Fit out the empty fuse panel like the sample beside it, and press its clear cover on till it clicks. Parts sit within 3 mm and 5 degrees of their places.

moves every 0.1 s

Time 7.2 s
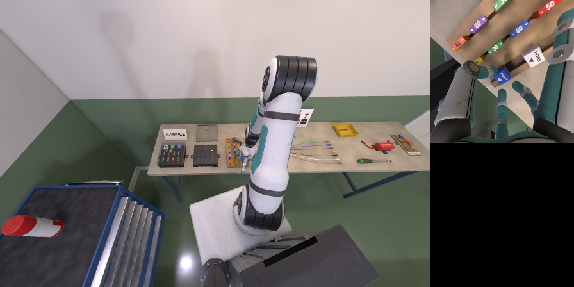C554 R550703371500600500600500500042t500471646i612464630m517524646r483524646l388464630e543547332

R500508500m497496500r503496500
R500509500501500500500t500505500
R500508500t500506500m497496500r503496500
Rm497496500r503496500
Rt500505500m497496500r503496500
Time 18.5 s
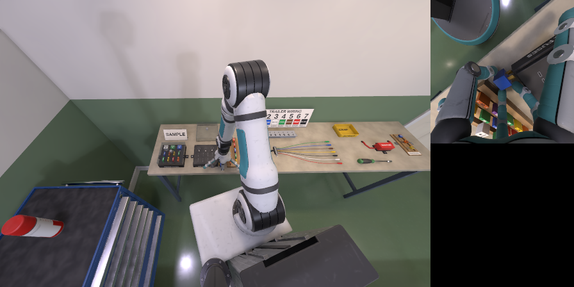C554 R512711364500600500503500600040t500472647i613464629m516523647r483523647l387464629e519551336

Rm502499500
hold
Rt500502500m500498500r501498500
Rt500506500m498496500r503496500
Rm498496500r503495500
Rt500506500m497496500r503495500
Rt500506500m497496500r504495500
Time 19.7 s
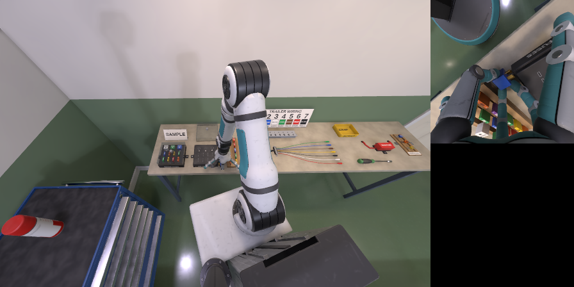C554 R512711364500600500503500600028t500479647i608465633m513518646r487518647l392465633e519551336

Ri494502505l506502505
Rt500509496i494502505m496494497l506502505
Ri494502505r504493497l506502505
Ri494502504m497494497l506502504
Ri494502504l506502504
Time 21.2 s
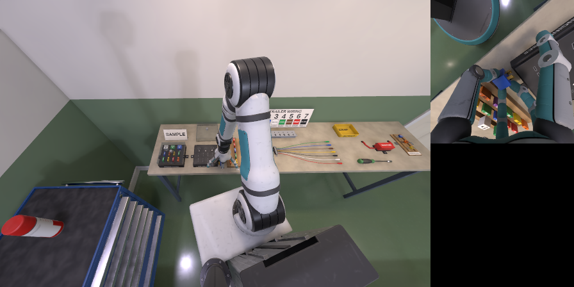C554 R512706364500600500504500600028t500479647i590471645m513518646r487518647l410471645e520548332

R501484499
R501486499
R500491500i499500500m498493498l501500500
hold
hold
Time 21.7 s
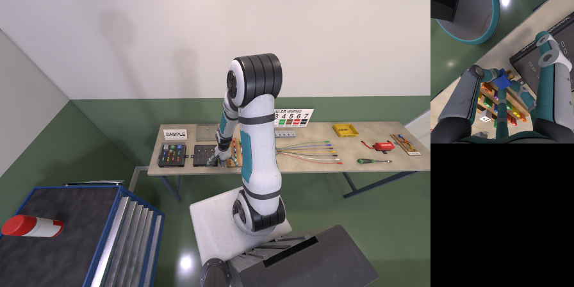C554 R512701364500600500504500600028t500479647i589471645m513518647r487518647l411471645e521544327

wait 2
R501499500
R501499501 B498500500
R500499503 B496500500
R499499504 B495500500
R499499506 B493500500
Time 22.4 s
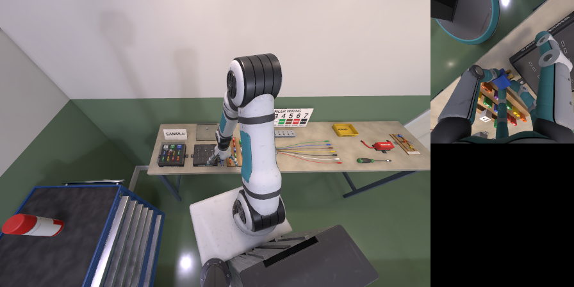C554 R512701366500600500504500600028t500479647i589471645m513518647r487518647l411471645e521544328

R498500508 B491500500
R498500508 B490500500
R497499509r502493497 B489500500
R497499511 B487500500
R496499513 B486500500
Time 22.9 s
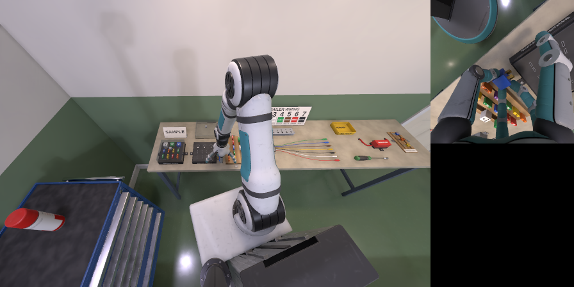C554 R510701371501600500504500600028t500479647i589471645m513518647r487518647l411471645e521546330

R496499513 B486500500
R496499513 B485500500
R496499514 B484500500
R496499514 B484500500
R496499514 B484500500
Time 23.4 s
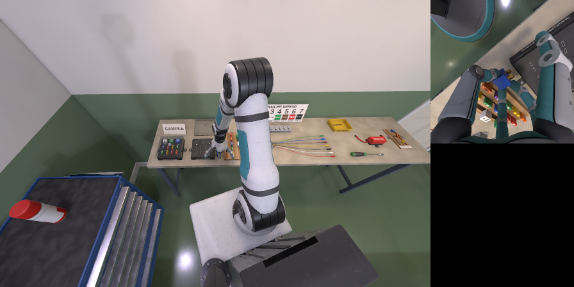C554 R507701379500600500504500600028t500479647i589471645m513518647r487518647l411471645e519548333

R496500515 B484500500
R496499515 B484500500
R496499514 B484500500
R496499512 B485500500
R496499511 B486500500
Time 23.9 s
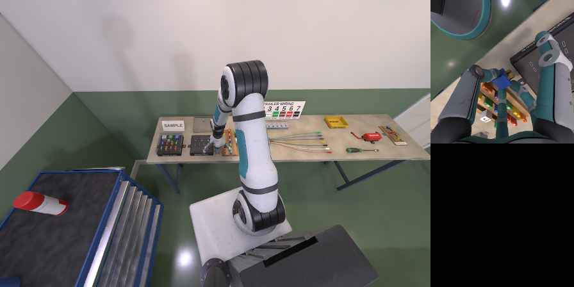C554 R505701387501600500504500600028t500479647i589471645m513518647r487518647l411471645e518551336

R496499512 B488500500
R497500510 B489500500
R498499509 B490500500
R499499507 B491500500
R499499506 B493500500
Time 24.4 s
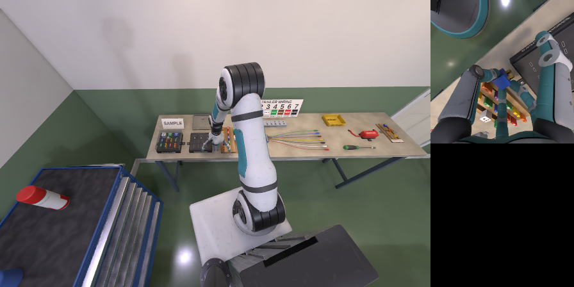C554 R503701393500600500504500600028t500479647i589471645m513518647r487518647l411471645e517553338

R499499504 B495500500
R500499503m497493496r501492497 B496500500
hold
hold
hold
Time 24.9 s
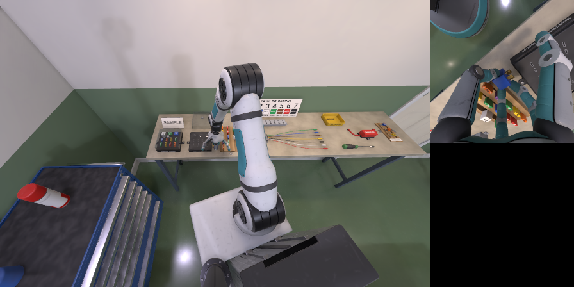C554 R502701394500600500504500600028t500478647i589471645m513518646r486517647l411471645e517554339

R501498499
R501493499
R502487499500499500500
R507486499500493500500
R512487499500485500500
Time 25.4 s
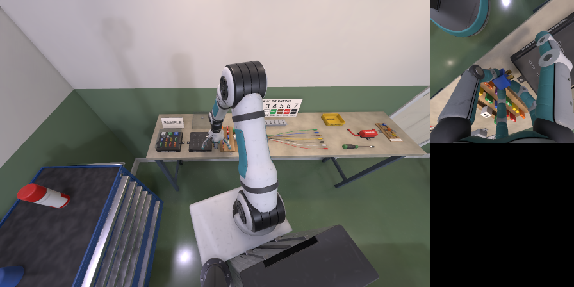C554 R504697394501600500500500600028t500478647i589471645m513518646r486517647l411471645e519552336

R518492499500478500500
R521497499500474501500
R523500499500473501500
R523499499500472500500t500510495m499493497r502494497
R523499498500471500500
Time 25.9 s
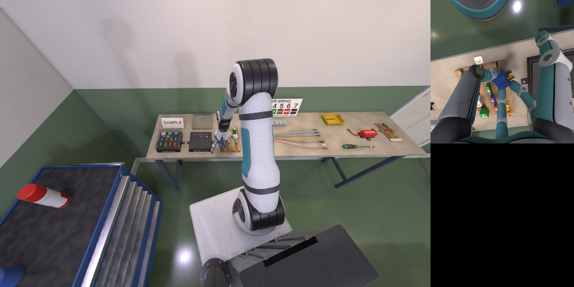C554 R514695393500600500454500589028t500478647i589471645m513518646r486517647l411471645e524550335

R523499498500471500500
R523499499500472499500
R522499499500472499500
R522499499500472500500
R523499499500472500500
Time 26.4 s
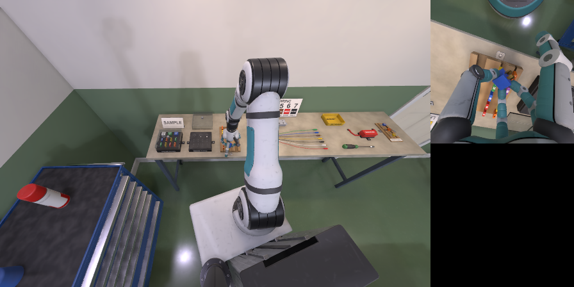C554 R526695393500600500415500552028t500479647i589471645m513518646r486518647l411471645e530549335

R523499499500472500500
R522499498500472500500
R519500498500475500500
R516501499500480500500
R511504499500486499500
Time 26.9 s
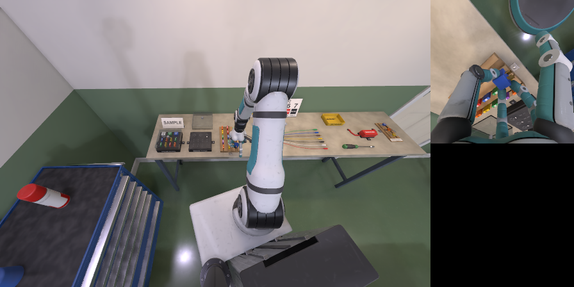C554 R537696392500600499400500508028t500479647i589471645m513518646r486518647l411471645e535549335

R507507499501492499500
R503505499501497500500
R501501499500499500500
hold
hold
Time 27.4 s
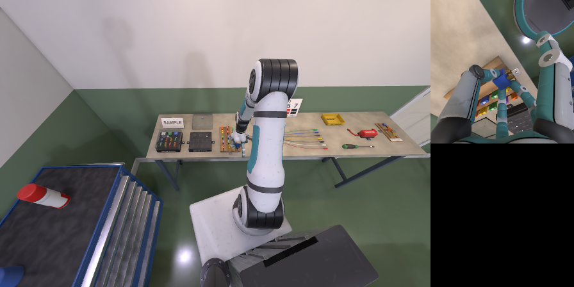C554 R538698392500600500400500500028t500479647i589471645m513518646r486518647l411471645e536550336

hold
R500499498502500500500
R501499498505500500500
R501499498509500500500
R501500498512500500500
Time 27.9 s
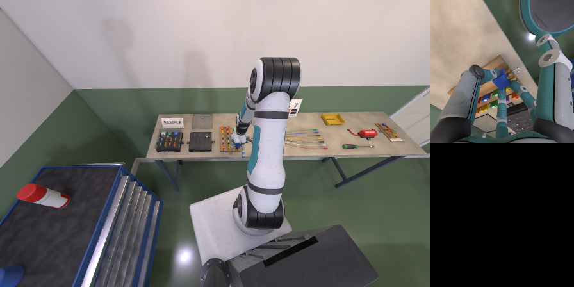C554 R539698392501600509400501500028t500479647i589471645m513518646r486518647l411471645e536548334

R500500496515500500500
R501500496517501500500
R502500497514501499500
R500500499509500500500
R499500499507500501500
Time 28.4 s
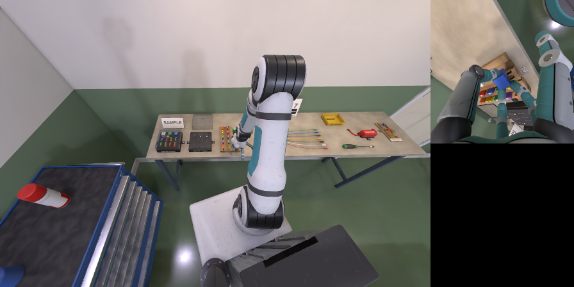C554 R538698392501595532400501501028t500479647i589471645m513518646r486518647l411471645e536546331

R500500499507500500500
R501500498507500500500
R501501499510500500500
R501503499514500500500
R501505499517500500500
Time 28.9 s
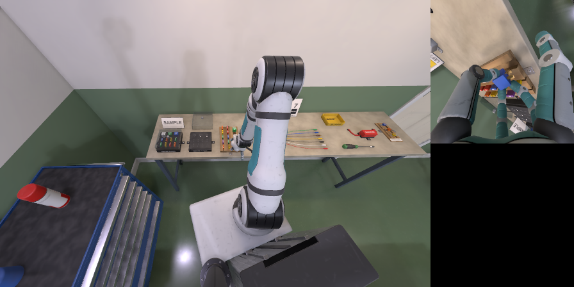C554 R539699393502586551400502501028t500479647i589471645m513518646r486518647l411471645e536547332

R500508499519500499500t500511495m498494498r502493498
R500509500518500499500
R500509500516500500500
R501507500512500500500
R501505499508500500500
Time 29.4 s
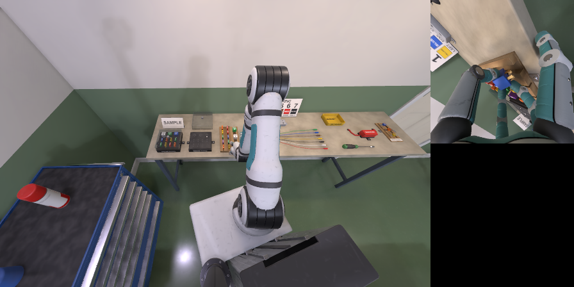C554 R539703393503569572400503501028t500479647i589471645m513519647r486518647l411471645e537558344

R501502499505500500500
hold
hold
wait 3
R500500500501499500500
R501501500502498501500
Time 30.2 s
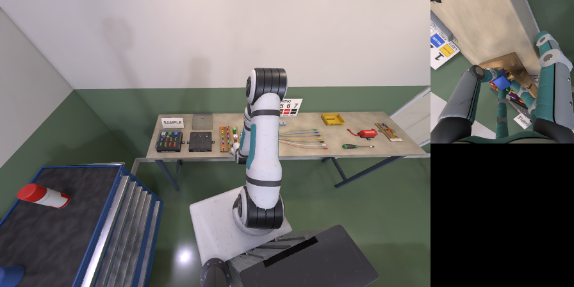C554 R539704394502567574400503501028t500479647i589471645m513519647r486518647l411471645e537560346

R501502500
R501502500
R501501500500500501500
R501501499
R501501499
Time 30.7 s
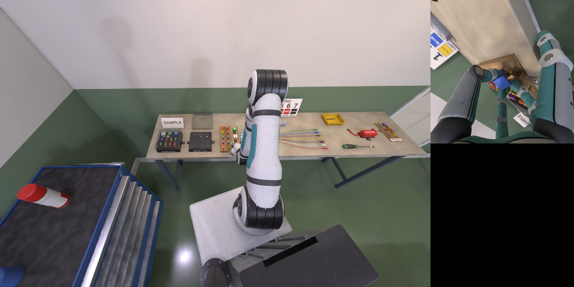C554 R539705394501566575400501500028t500479647i590470644m513519647r486518647l411471645e539562348

R500501499
hold
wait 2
Rt500505498m499496499r501496499
Rt500499500i501500500m500499500r500499500
Ri501500500m500501500r500501500
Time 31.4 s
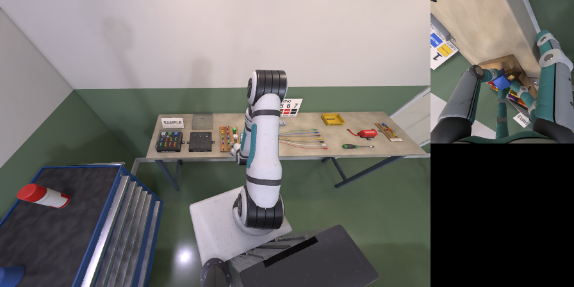C554 R539706394501566575400501500030t500478647i590470644m513519647r486518648l411471645e539562348

Ri499500500m501501500r499501500
Rt500500499i499500500
Rt500499500m502501500r499501500
Rt500495500i501500499m503504500r497504500l498500499
Rt500491499i510497494m505506499r496506499l488496494
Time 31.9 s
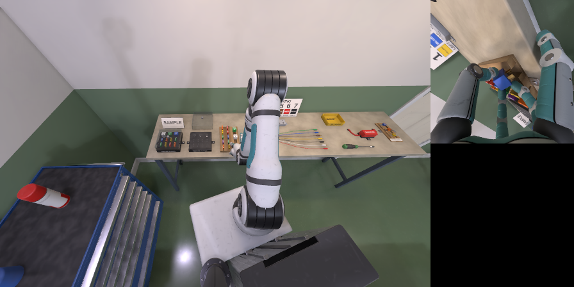C554 R539706394501566575400501500036t500474647i590470644m515522647r484521648l410471645e539562348

Rt500492499i513496492l484495491
Ri517495489m503503500l487496492
Rt500499500l489496492
Rl490497492
Ri504499497
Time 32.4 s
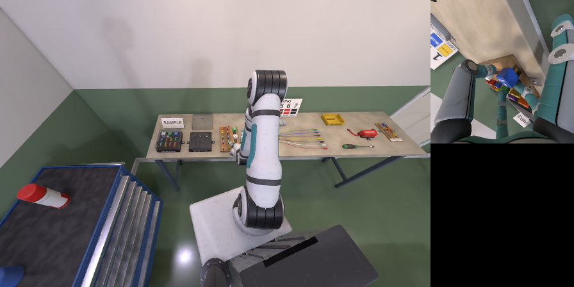C554 R539706394501566575400501500047t500468646i608465633m519526647r481525647l390464632e539562348

Ri503499498l496499496
Ri503499498
Ri503499498l499500499
Ri502499498l496499496
Rl496499496
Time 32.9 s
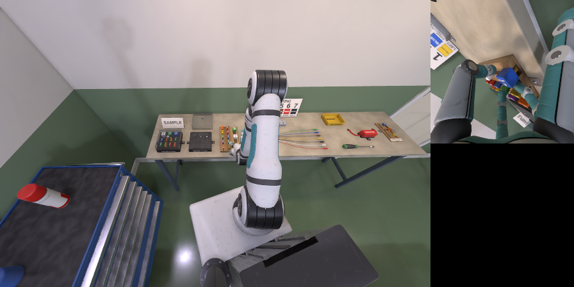C554 R539706394501566575400501500047t500469646i612464630m519526647r481525647l390464632e539562348

hold
Ri503499497
Ri504499496l496499496
R501498499498500500500i503499497m499499500r501499500l497499497
R501495499494500499500t500505498i501500499m497496498r503496498l499499498
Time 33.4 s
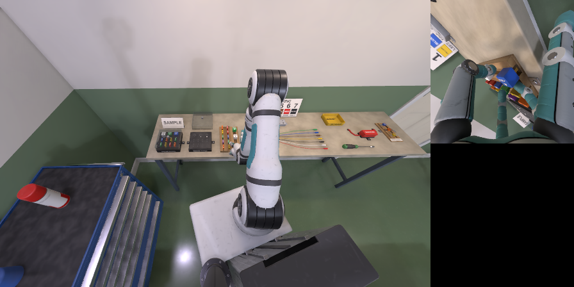C554 R539705394501568573400501500047t500469646i610464631m518525647r482525647l389464631e539562347

R500492498490499499500t500511496i498501501m494491496r506491496l502500501
R500489498486499499500t500515493i496501504m491488494r509488494l504501504
R501488498482500499500t500497502i504499496m501502501r499502501l496499496
R500490500481500499500i504499497m504506503r496506503l496499496
R500493501482500499500i506498495l494498495
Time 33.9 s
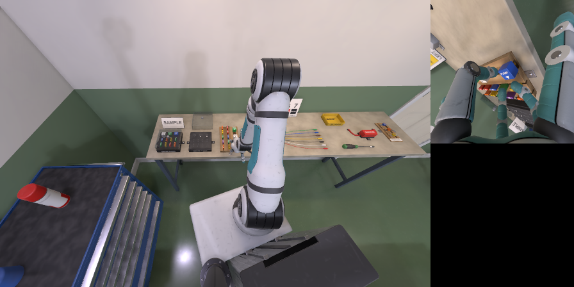C554 R539701393501586551400502499039t500472646i610464632m516522646r484522646l390464632e537549336

R501496501482500500500
R502498502481501500500l497499498
R502499502481501500500
R501499501481500501500i502499498
R501497501481500501500
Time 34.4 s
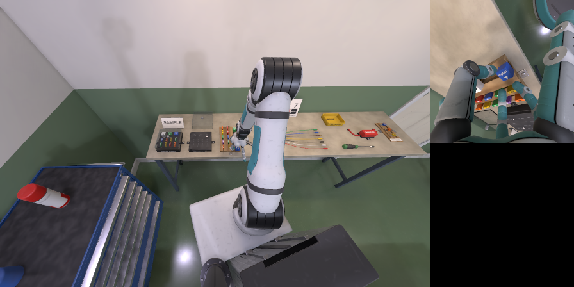C554 R539701393501598518400501499044t500470647i612464630m517524646r483524646l388464630e536548334

R501496500483503501500
R500496500486508501500i501500499
R500498500491516501500
R501499499496525500500
R501499498499531500500
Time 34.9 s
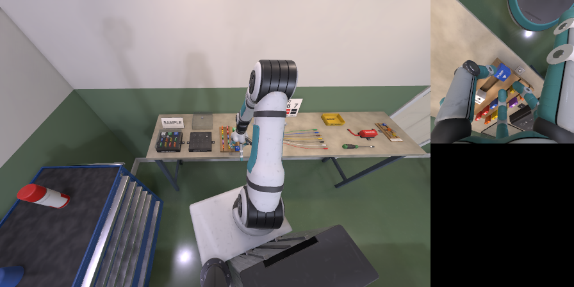C554 R539700393500600500404500528044t500470647i613463629m517524646r483524646l389464631e536551337

R500499499500533500500
R500499499501533500500
R500499500501533500500
R501499499500533500500
R501499499500533500500
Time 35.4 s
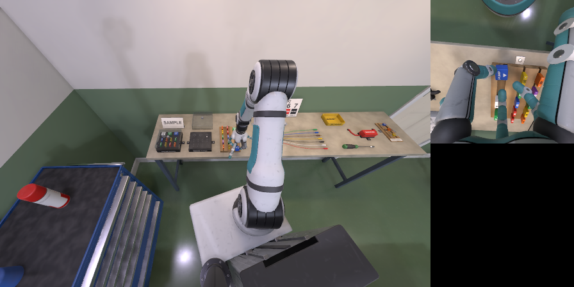C554 R539699393501600500439500579044t500470647i613463629m517524646r483524646l389464631e536551337

R501499499500533500500
R500499499500533500500
R500499500500533500500
R500499500501533500500
R501499499501533500500
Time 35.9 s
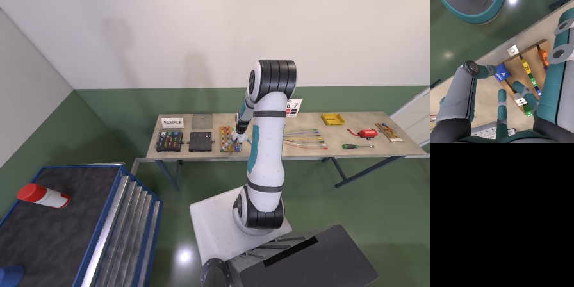C554 R539699393501600500497500600044t500470647i613463629m517524646r483524646l389464631e536551337

R501499499500533501500
R501500499500534501500
R500500499500534500500
R500500499500533500500
R501500500500533500500
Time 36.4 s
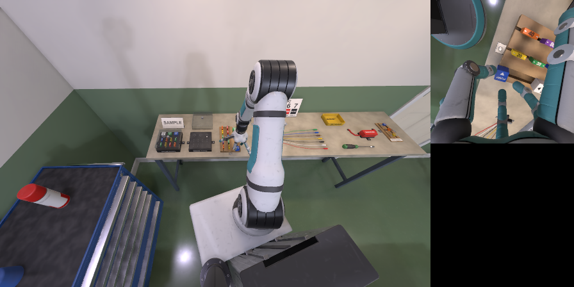C554 R539700393500600500557500582044t500470647i613463629m517524646r483524646l389464631e536551338

R501500499500533500500
R501500499500533500500
R501501499501533500500
R501501499501533500500
R501501499500531500500
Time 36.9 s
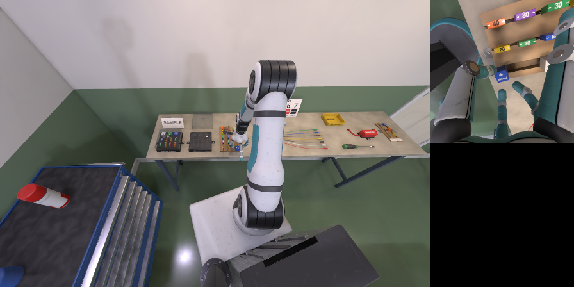C554 R539700393500600500594500533044t500470647i613463629m517524646r483524646l389464631e537552338

R501500499500527500500
R501500499500521500500
R501500499500514500500
R501500499500508500500
hold
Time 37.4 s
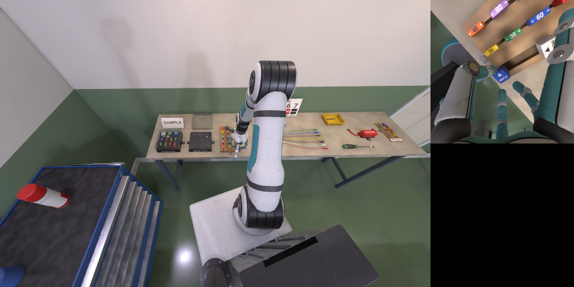C554 R540701393500600499600500504044t500470647i613463629m517524646r483524646l389464631e537552338

R500499499
hold
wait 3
R501499497 B502500500
R502499494 B505500500
R503500493 B507500500
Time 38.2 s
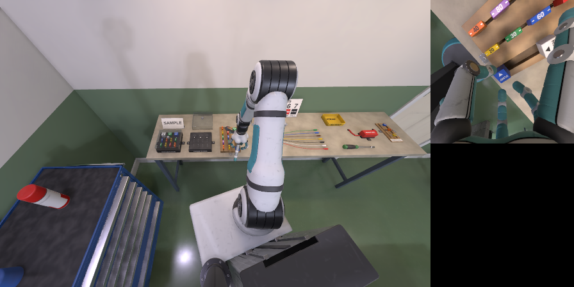C554 R540701392500600500600500504044t500470647i613463629m517524646r483524646l389464631e537552338

R504500491 B509500500
R504499488 B511500500
R504499487 B513500500
R505499487 B514500500
R506499486 B515500500
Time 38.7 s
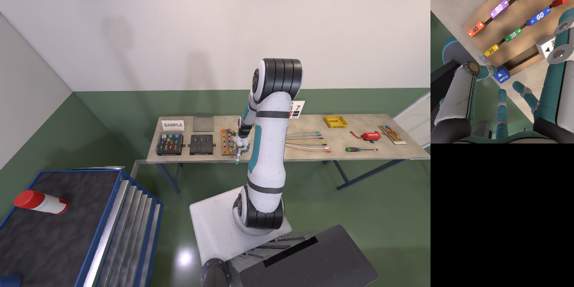C554 R542701385500600500600500504044t500470647i613463629m517524646r483524646l389464631e538550335

R506499485 B516500500
R505499485 B515500500
R505499485 B515500500
R505499485 B514500500
R504499488 B513500500
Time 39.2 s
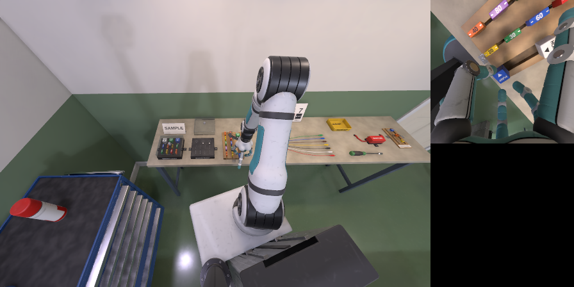C554 R545701378500600500600500504044t500470647i613463629m517524646r483524646l389464631e540547332

R504500489 B511500500
R504499490 B509500500
R503499492 B507500500
R502499495 B505500500
hold
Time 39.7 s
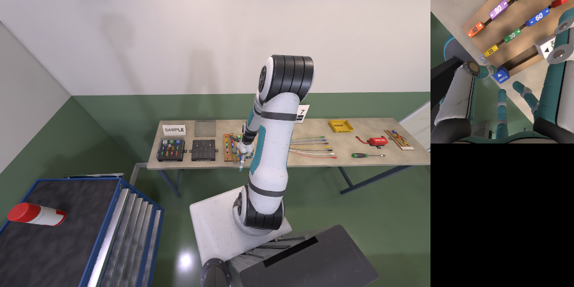C554 R546701374500600500600500504044t500470647i613463629m517524646r483524646l389464631e540546331

hold
R500499498
hold
hold
hold
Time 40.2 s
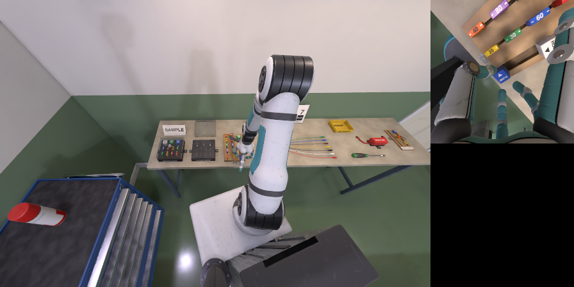C554 R546701374500600499600500504044t500470647i613463629m517524646r483524646l389464631e540546331

R501502498500499500500t500504500m498497500r502497500
R502506497500498500500t500505500m497496500r503496500
R502508497501497500500t500505500
R502509498t500505500m497496500r503496500
R502509498500499501500t500505500m497496500r503496500
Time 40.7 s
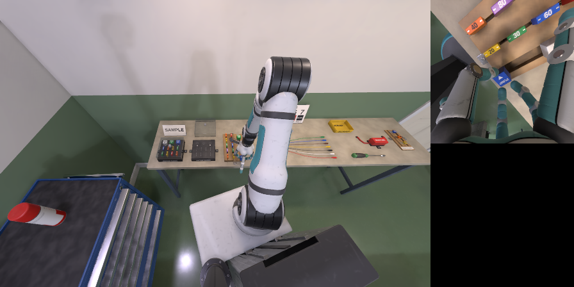C554 R546705373500600500600500508032t500476647i613463629m514520647r486520647l389464631e541548333

R501508498500499501500t500505500m497496500r503496500
R501505499t500500499m497496500r503496500
R501503499t500507496i499500501m497495497r503495497
R500502499t500522488i496501504m490485490r510484490l501500501
R500500499t500533477i494502505m484476481r516476481l504501504
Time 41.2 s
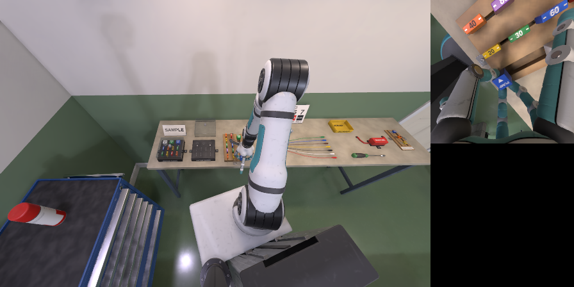C554 R546707373500600500600500508025t500479646i612464630m511517646r489517646l389464631e541550335

R500494500t500536473i494502506m483474479r517474478l507502506
R500486500500499500500t500534474i494502505r517473478l507503506
R495475502500496500500i494502505m485473479l506502505
R488468505500491500500i494502505r515473479l505502504
R479471511500484500500i494502504m486473479l504501503
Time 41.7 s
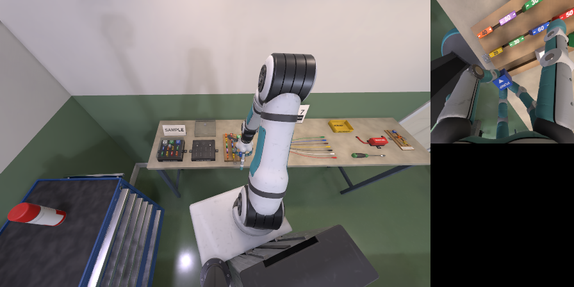C554 R543696375500600500598500518024t500480645i603467638m510517645r490517646l398467638e539544328

R472479516500478500500
R466489519500473500500
R464496521500471500500i496501503r514472479
R463499521500471500500i494502503
R463499521500471500500i495502503m487473480
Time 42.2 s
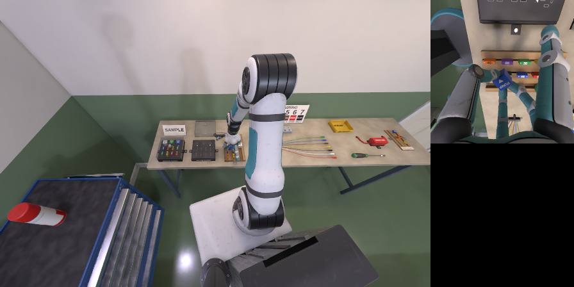C554 R524692387501600500576500565024t500480645i595469643m510517645r490517646l400467640e530544329

R463499521500471501500i499500500l501500500
R463500520500471501500i498501501m487472480
R463499521500471501500
R463499521500471501500r513471479l504501502
R464500520500472500500i497501501m488472480l506502503
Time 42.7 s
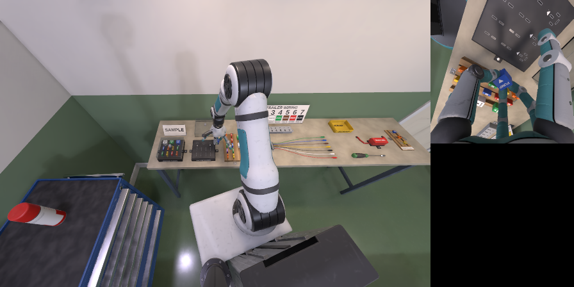C554 R503692399500600499531501595024t500480645i592470644m510517645r490517646l403468641e520550335

R467502518501473500500
R473509515501478501500l505502503
R481517511500484501500i498500501l505502503
R490518506500491501500
R497514502
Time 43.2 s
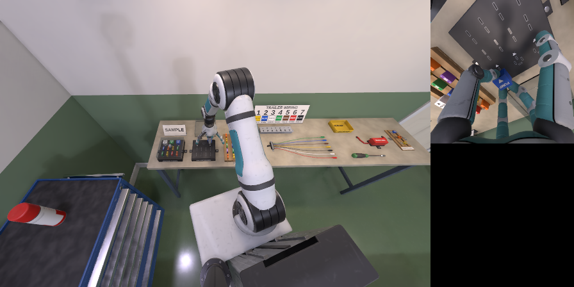C554 R492699405500600500500500600024t500480645i589471645m510517645r490517646l410471645e513558341

R501507500
hold
R501499499m489471480r512471479
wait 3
R502499499
R503500499500499500500
